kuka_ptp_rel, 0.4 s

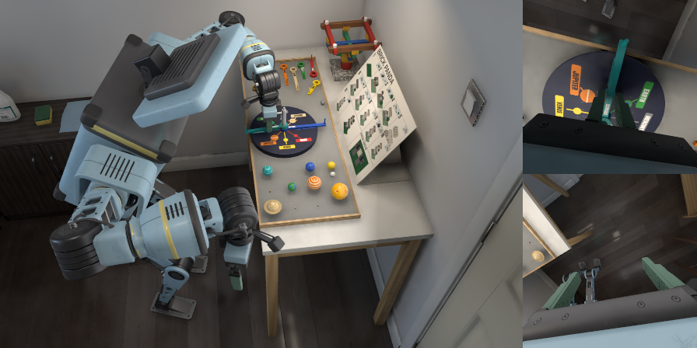R joints 12 124 32 102 123 -91 28, 445 -400 321, 0 0 -100, 0 -100 0, 110. L joints 101 72 -82 131 -101 86 -105, 379 311 53, -1 0 -100, -28 96 0, 19. Torso joints 355. Base. Camera 606 -919 1299, -13 62 -77, 98 18 -3

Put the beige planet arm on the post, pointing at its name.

L: PTP_REL {A1 0.79, A2 0.70, A3 0.94, A4 0.26, A5 1.41, A6 0.94, A7 0.41}
L: GRIP(25.9)
